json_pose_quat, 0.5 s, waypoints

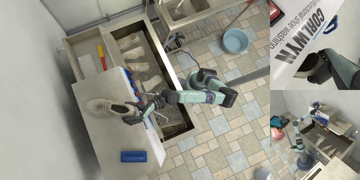R 481 516 828, 97 21 11, -22 97 9, 60, tips 15 7 124, 22 82 126, 4 83 126, -12 81 122, -27 87 110. Camera 424 536 1627, 7 -17 -98, -93 -38 0
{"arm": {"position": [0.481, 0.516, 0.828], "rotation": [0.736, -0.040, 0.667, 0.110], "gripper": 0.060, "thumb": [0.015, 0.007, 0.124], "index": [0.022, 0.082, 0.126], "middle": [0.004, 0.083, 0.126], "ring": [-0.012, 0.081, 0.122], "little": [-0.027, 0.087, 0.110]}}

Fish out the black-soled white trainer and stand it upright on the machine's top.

{"arm": {"position": [0.477, 0.515, 0.806], "rotation": [0.708, -0.042, 0.696, 0.106], "gripper": 0.046, "thumb": [0.014, 0.045, 0.117], "index": [0.021, 0.059, 0.122], "middle": [0.005, 0.073, 0.124], "ring": [-0.012, 0.075, 0.121], "little": [-0.028, 0.088, 0.110]}}
